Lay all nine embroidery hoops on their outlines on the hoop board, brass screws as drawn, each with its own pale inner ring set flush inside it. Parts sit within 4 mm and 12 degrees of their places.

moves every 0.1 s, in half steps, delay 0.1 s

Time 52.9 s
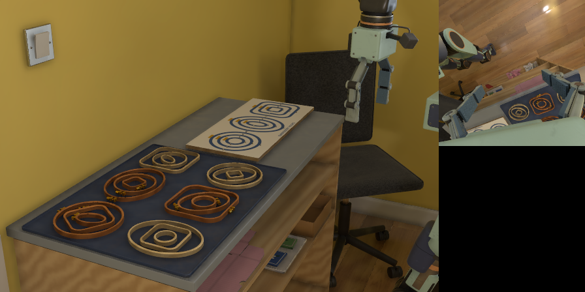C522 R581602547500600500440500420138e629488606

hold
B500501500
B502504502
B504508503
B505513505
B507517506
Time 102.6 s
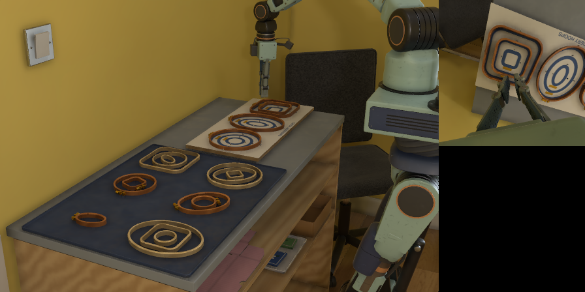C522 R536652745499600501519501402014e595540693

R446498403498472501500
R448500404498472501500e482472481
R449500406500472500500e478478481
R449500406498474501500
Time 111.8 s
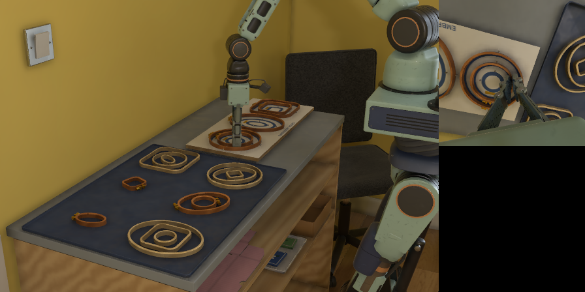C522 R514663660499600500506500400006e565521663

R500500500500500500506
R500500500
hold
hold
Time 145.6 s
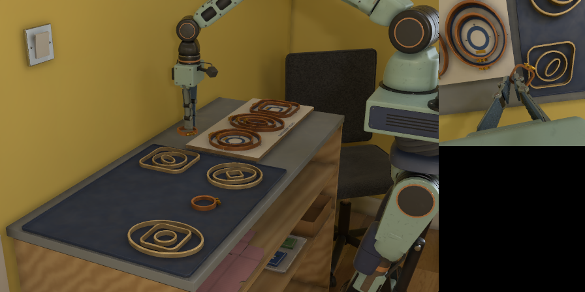C522 R481652670500600500461500408012e555533660

R539500541500536500500
R539500541500536500500
R538500539500538500500
R539500541500538500500
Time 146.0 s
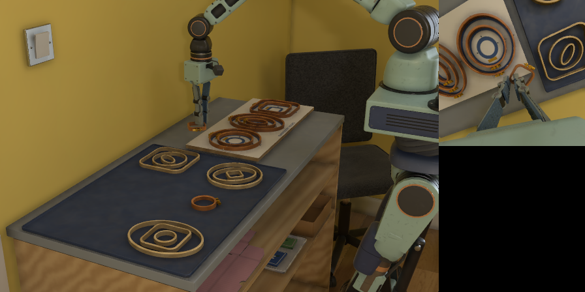C522 R490652679500600500437500423012e559529662

R538500539500536500500
R538500539499536498500
R537498541500538500500
R539500541500538500500e521490516
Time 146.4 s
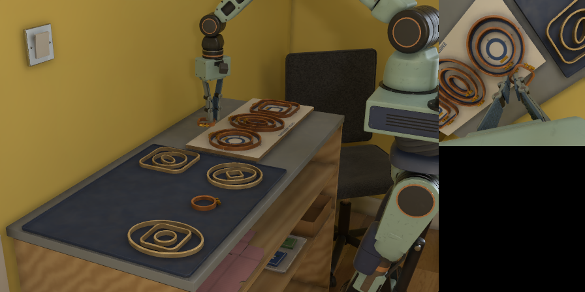C522 R498651688500600499418499443012e563526664

R539500541500538500500
R538500539500538500500
R538500539500536500500
R537500540500536500500
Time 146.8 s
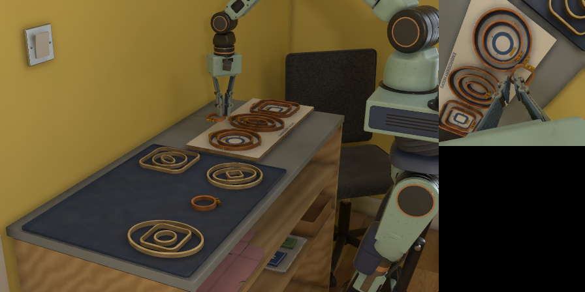C522 R506652696499600500405499469012e567524667

R539500541499538498500
R538500539499538498500
R538500539502538499500
R539500541502538499500
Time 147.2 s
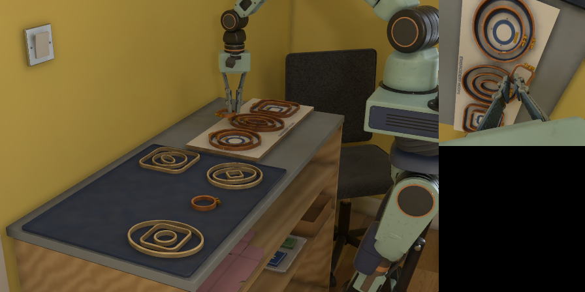C522 R514652705500600499400500497012e570523669

R539500541500536500500
R540500543500536500500
R537498540500538500500
R537498540500538500500
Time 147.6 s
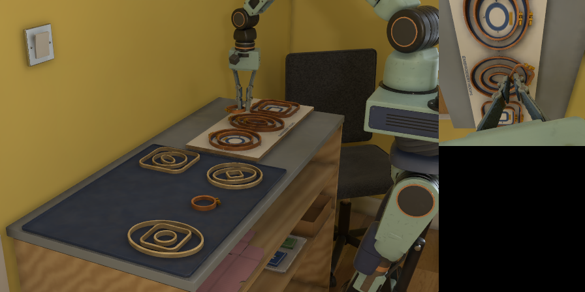C522 R523652714500600500403500525012e573523672

R537500540500536500500
R539502541500538500500
R541500540500538500500e519502516
R539500541502536499500
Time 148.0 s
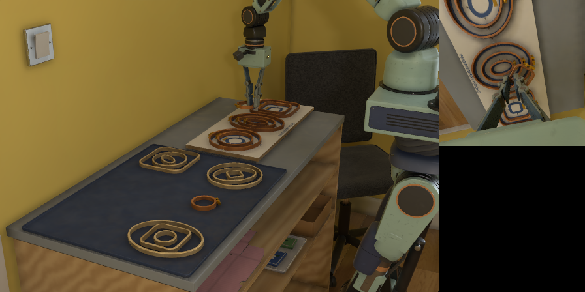C522 R531652723500600499414500552012e576524675

R538500539502536499500
R537500540500538500500
R538500539500538500500
R539500541500538500500
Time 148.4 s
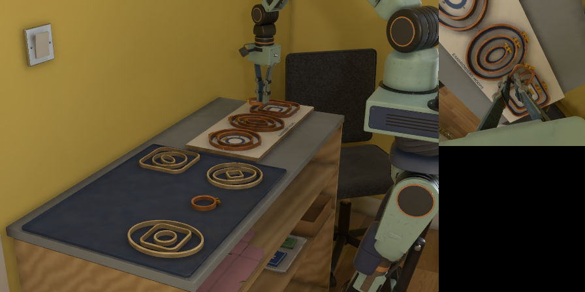C522 R539651731500600500432500574012e578525677

R539500541501536502500
R536504538500534500500
R533510535500532500500
R528518528502528499500
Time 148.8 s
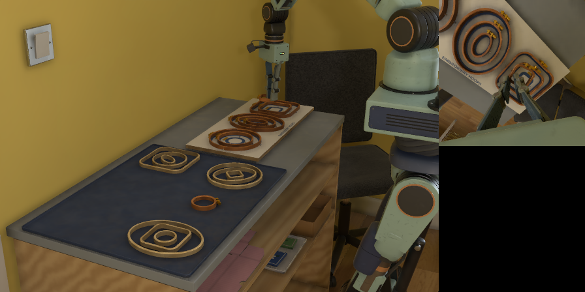C522 R547652740499600499454500589012e580528681

R521524522502520499500
R514526514502512499500
R507524506500506500500
R501514502
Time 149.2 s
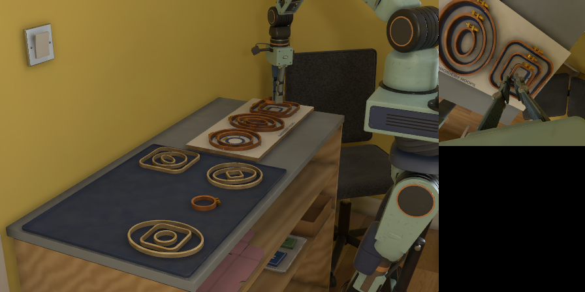C522 R551657744500600500466500594012e580532683

R500504500
hold
hold
hold
R502506499500502500500
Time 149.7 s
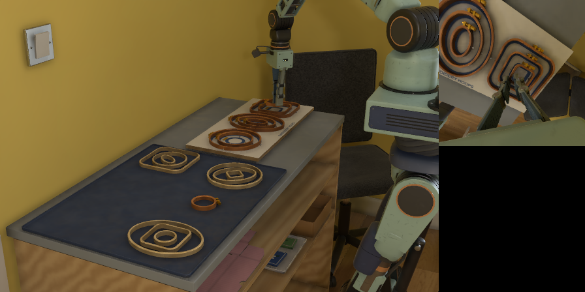C522 R551658744500600500467500594012e580532683

R503512497500504500500
R503516497500504500500
R500516500
R500516500
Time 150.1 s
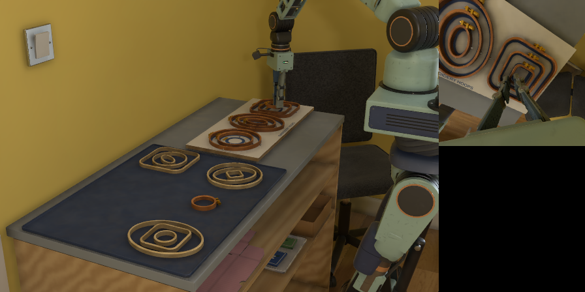C522 R552661744500600500469500595012e580534684

R500512500
R500506500
R500502500500500500510
R500500500500500500508
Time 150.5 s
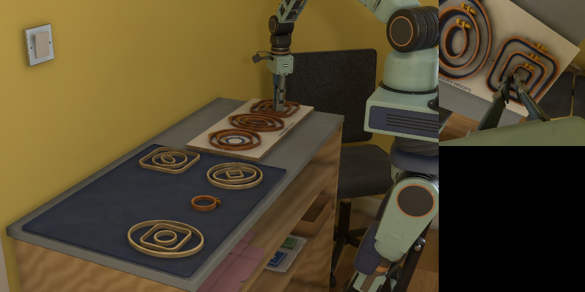C522 R552663744500600500469500595012e580535684

hold
R500500500
hold
hold
R500494500
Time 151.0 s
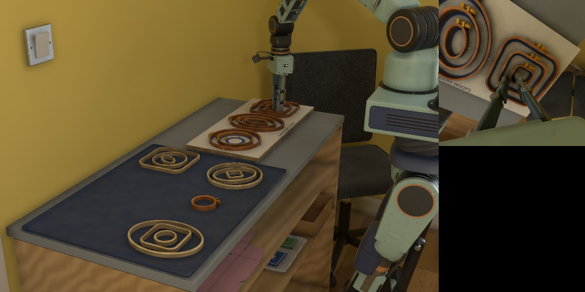C522 R552663744500600500469500595020e580535684

R500486500
R500478500
R500476500
R500480500
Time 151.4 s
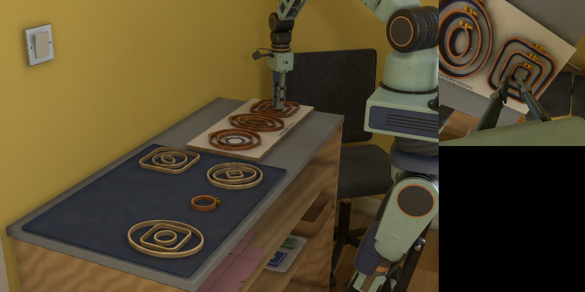C522 R552659744500600500469500595020e580532683

R500488500
R500494500
R500498500
hold
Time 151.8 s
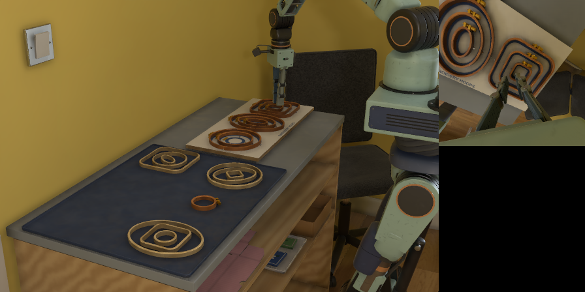C522 R552657744500600500469500595020e580531683

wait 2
R499486498
R497472493
R487472466500494500500
R473482435500488500497e494458468
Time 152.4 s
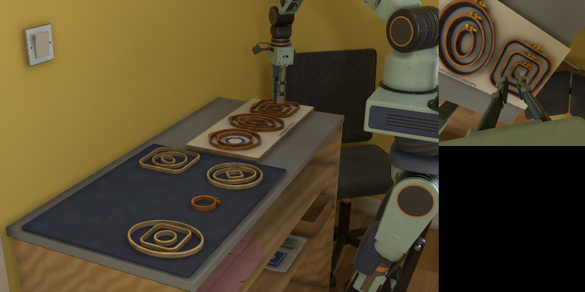C522 R551654742499600500469500595020e580527680

R462490412500484500500e488456457
R460494402500482500500e482458453
R459498398499480498500e480464452
R458498396499480498500
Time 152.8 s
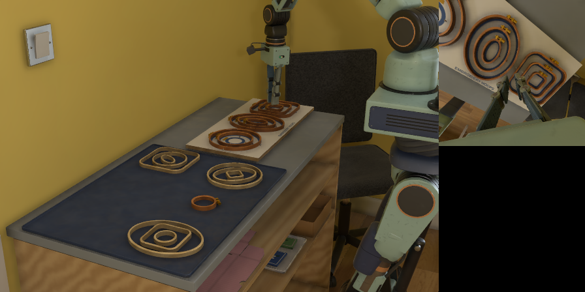C522 R544652723499600501457499590017e577518670

R458500396497482499500
R458500396498482501500
R458500396498482501500
R458500396500482500500
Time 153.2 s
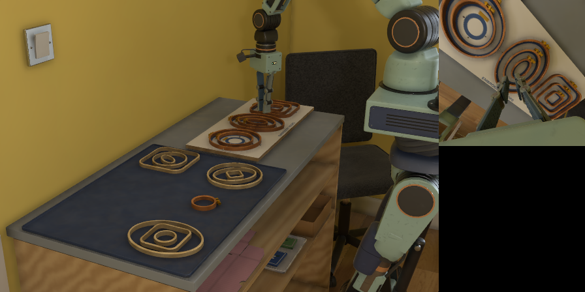C522 R535652700499600500445499583017e572512659

R459500398500482500500
R459500398498482501500
R458500396497482499500
R458500396499480498500
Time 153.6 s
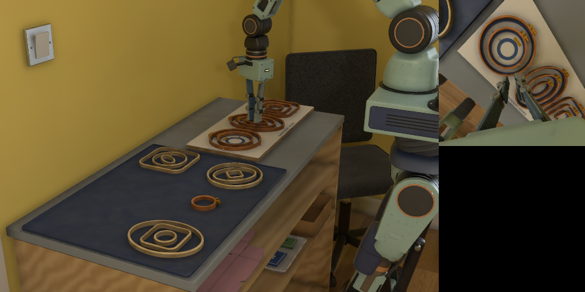C522 R526652678499600500434499575017e566509648

R458500396500480500500e480494452
R458500396498482501500
R459500398498482501500
R458500396498482501500
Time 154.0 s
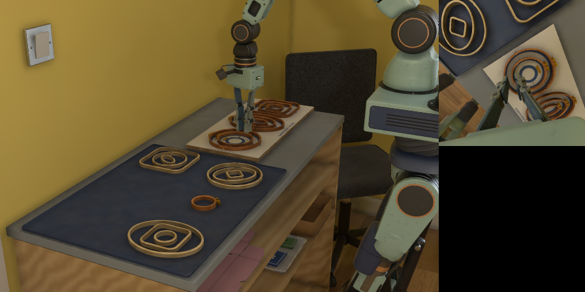C522 R517651656500600500424500565017e562508636

R458500396500482500500
R459500398500482500500
R458500396498480501500
R458500396498480501500
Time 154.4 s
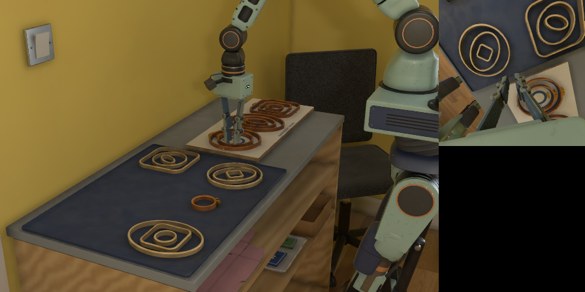C522 R508652633500600500416500554017e557509624

R458500396500482500500e482514453
R459500398500482500500e483516455
R459500398498482501500
R459500398498482501500
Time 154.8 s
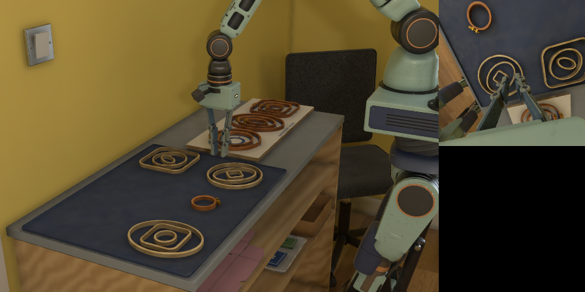C522 R500651611500600500409500541017e553513613

R457502394500482500500
R458504396501480502500
R464510405499482503500
R467518414498484501500
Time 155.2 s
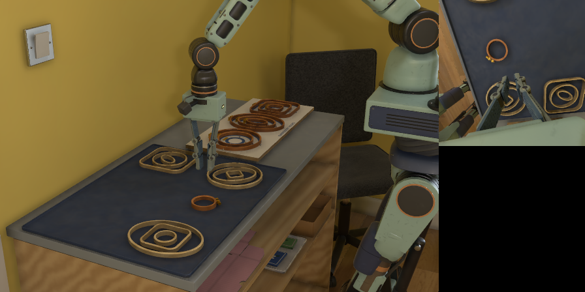C522 R491652588500600500404500528017e549519601

R472530433498488501500
R481536456500492500500
R489534476499496503500
R495526491
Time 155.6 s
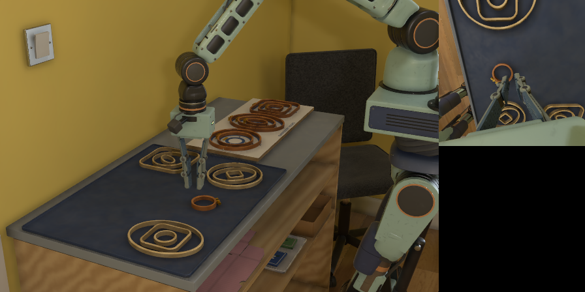C522 R486659575501600500402501520017e545528595

R500512500
hold
R500500500500500500500
hold
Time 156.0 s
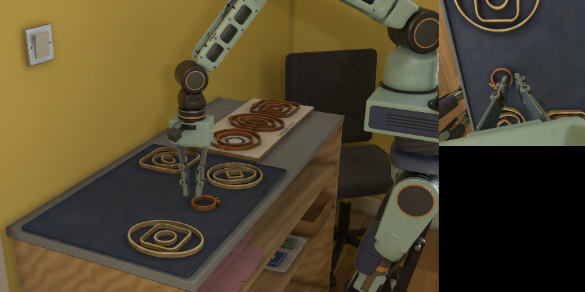C522 R486661575499600499402500520017e545529595

hold
hold
R502508499
R501516497500498500500
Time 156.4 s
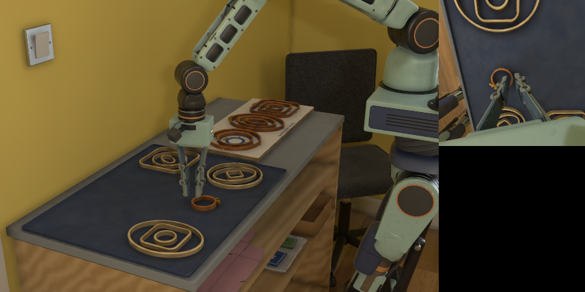C522 R486662575500600499402500520017e544529595

R501520497
R499518498
R500514500
R500510500
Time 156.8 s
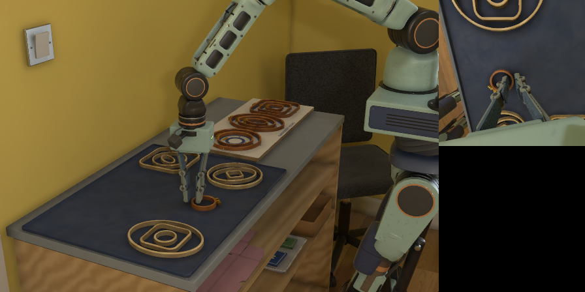C522 R486666574500600499402500519017e543532594

hold
hold
R500500500500500500483
hold
hold
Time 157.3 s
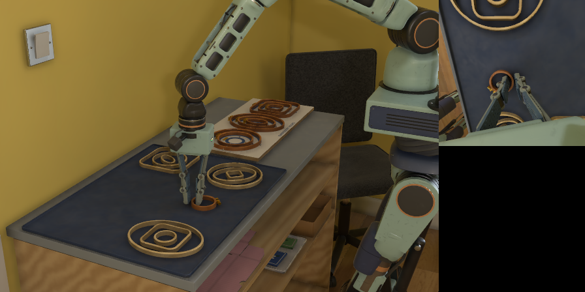C522 R486666574500600499402500519014e543532594

hold
hold
hold
R500484500
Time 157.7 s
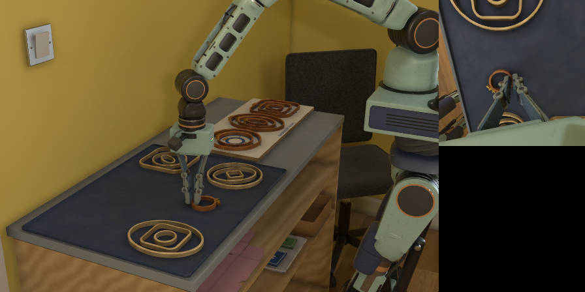C522 R486666574500600499402500519007e543532594

R501468502500498500500e508480510
R504446511500492500500e515464522
R507436523500484500500
R512446536499474498500
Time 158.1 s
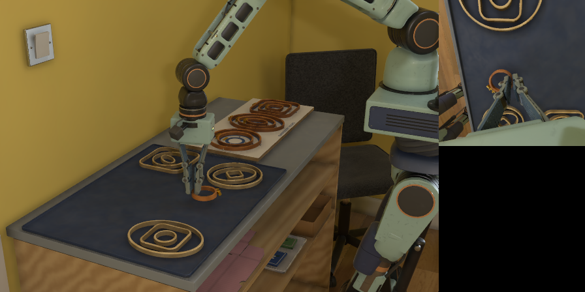C522 R486656577499600499401499513007e547525598

R517470549501466497500
R516486554501462497500
R518494553500462500500
R519498555500462500500
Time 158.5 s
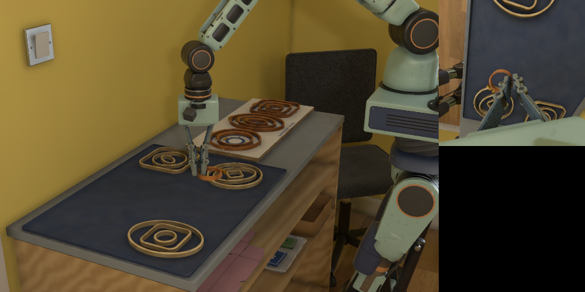C522 R490651588500600499401499486007e549519607

R519502555499462498500
R518500553501462497500
R519500555502462499500
R519500555500460500500
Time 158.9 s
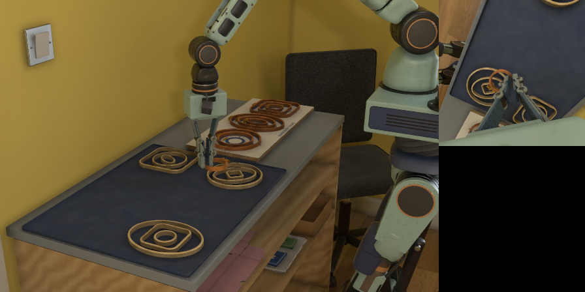C522 R494651599500600500409500458007e551516616

R519500555500460500500
R518500553499462498500
R518500553499462498500
R519500555500462500500
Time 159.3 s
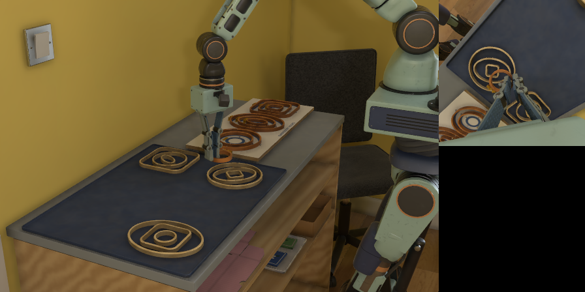C522 R498651611500600499426500433007e553515626

R519500555500462500500e515496550
R518500553500462500500e515498550
R517502556500462500500e516498547
R519500555500462500500e517498545
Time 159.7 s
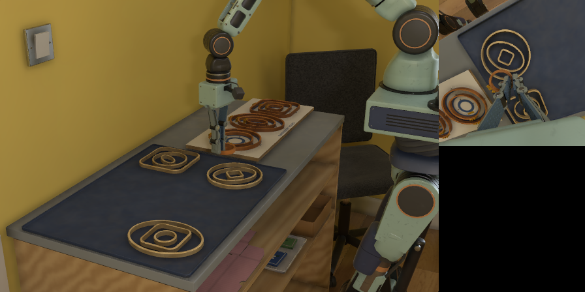C522 R502652623500600499448499415007e557514637

R518500553500462500500e519498544
R518500553502460499500e519500544
R519500555502462499500e519502544
R519500555500462500500e521502543
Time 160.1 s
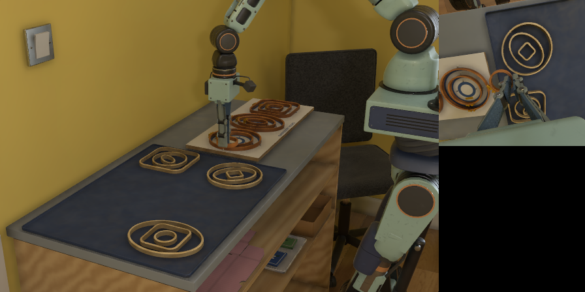C522 R506652635500600500475500403007e561514646

R519500555500462500500
R518500553500462500500
R518500553500462500500
R518500553500462500500
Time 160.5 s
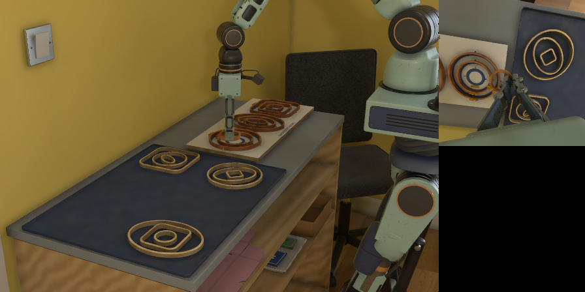C522 R510651647500600499504499400007e566514655

R519502555500462500500
R519502555500462500500
R519500555502462499500
R517502549502464499500
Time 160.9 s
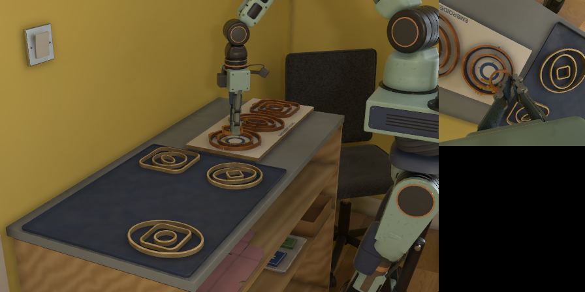C522 R514652658500600499532500405007e572516664

R516510547500466500500
R513520540500472500500
R510526532500478500500
R507526519502486499500
